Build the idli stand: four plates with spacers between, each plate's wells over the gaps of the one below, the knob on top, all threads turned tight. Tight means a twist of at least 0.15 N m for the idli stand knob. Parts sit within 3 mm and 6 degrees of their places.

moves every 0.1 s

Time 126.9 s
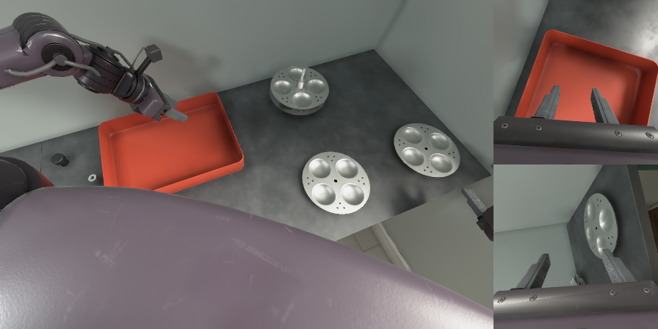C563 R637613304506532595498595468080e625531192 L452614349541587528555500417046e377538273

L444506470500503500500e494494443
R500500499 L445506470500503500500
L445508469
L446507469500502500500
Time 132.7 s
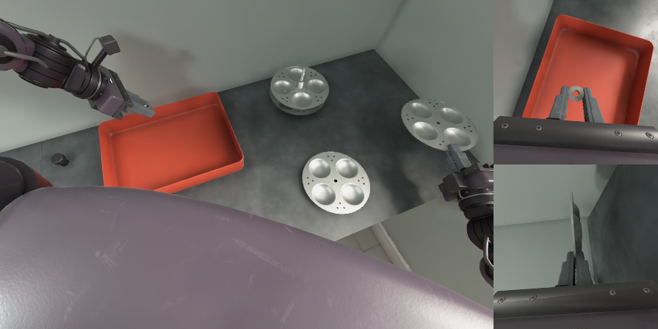C563 R628614328503509600499600491002e631552209 L442604346541587527556500417020e376537263

R444481519503495500500 L554486526500496499500
R442482520503494500500e501509514 L555487525500496499500
R441483520502494500500e501510518 L557489523501496500500
R442482520502494500500 L558491522501496500500
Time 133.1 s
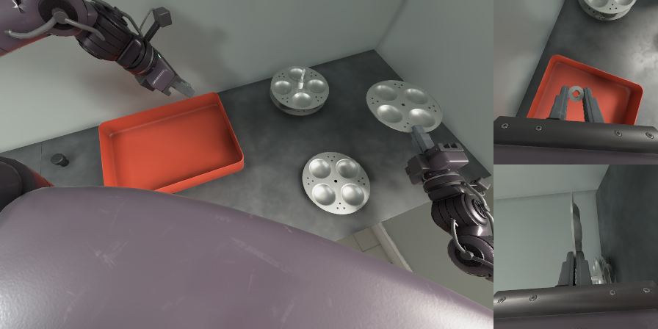C563 R603607336495506600500600494002e631556214 L467599358539587530561500421020e383541290

R442483519502494500500 L558493519500496500500e535505557
R442483519502494500500 L555495517500496500500e539502551
R442482519502494500500 L546496514501497500500
R442481519503494500500 L536498510501498499500
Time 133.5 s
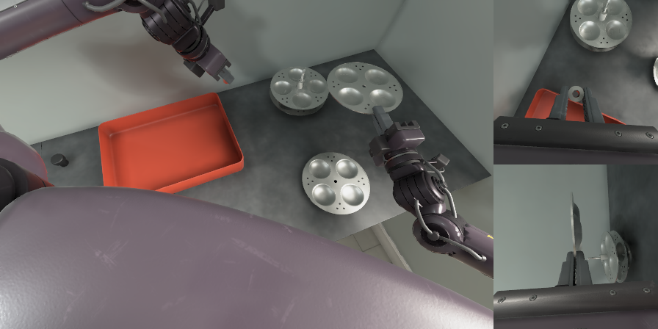C563 R577600345487504599500600496002e629563224 L490597366537587532565500424020e398542312

R441481519503494501500 L521498505
R442483519502495501500e488519539 L507499501500499500500
R445483518502495500500 L501499499
R450485516502495500500 L500499499
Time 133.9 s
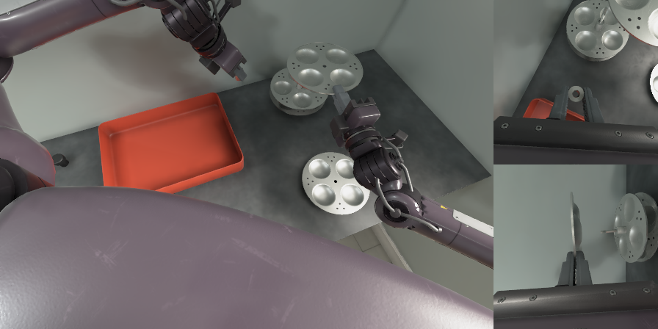C563 R551592353479501598500600499002e624572240 L496597368537587533567500425020e403543316

R463489511501496500500
R477492506501497500500
R489495502
hold
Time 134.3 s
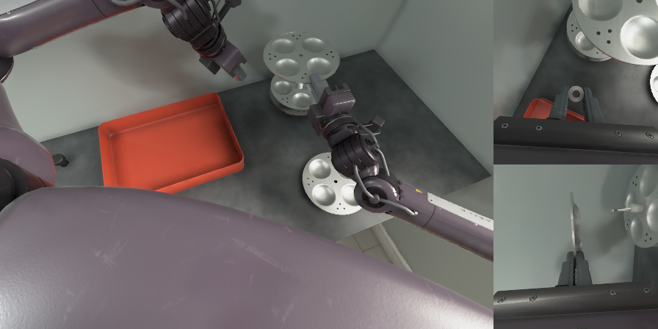C563 R539589357474501597500600499002e620576247 L496597368537587533566500425020e403543316

hold
hold
hold
B501499500
B505494500
